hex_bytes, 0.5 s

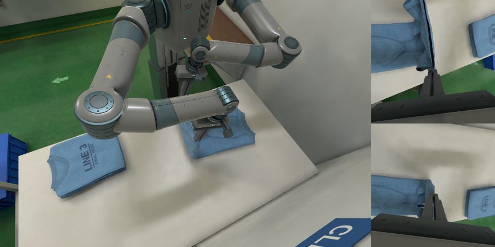R 83 661 297, -21 98 -6, -94 -22 -26, 4. L 18 660 530, -21 98 -6, -94 -22 -26, 4. Base. Camera 921, 4 87 49, 100 -5 0

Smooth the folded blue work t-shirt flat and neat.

7FB49572281280E806FFF80A490731800800800FFF800800800
